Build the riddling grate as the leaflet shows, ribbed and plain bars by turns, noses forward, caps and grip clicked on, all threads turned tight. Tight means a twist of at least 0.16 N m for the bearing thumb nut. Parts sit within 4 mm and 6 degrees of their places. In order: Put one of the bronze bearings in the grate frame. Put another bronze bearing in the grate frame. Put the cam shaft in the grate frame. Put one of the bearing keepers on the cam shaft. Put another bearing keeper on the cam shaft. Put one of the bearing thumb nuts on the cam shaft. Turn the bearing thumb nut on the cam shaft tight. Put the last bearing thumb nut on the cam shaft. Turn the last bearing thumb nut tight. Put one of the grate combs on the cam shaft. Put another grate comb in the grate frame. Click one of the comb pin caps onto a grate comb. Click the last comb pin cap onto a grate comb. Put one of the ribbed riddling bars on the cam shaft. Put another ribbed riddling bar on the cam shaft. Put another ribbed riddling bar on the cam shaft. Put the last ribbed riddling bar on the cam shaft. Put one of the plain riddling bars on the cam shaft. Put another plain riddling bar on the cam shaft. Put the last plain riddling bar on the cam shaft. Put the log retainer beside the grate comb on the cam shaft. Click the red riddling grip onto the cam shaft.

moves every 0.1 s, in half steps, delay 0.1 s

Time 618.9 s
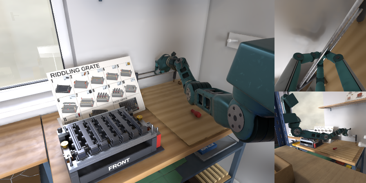C528 R530607527464568564533573440000t500492648i505503651m495503651e561588414

hold
R501488498
hold
hold
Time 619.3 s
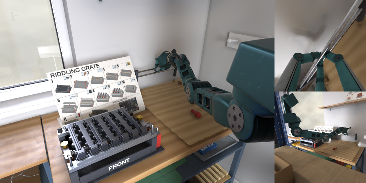C528 R530604527464568563533573440000t500492648i505503651m495503651e561587415

hold
hold
R500492496
hold
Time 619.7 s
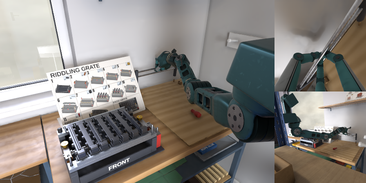C528 R530604527464568564533573440000t500492648i505503651m495503651e561587415

R500492496
hold
hold
hold
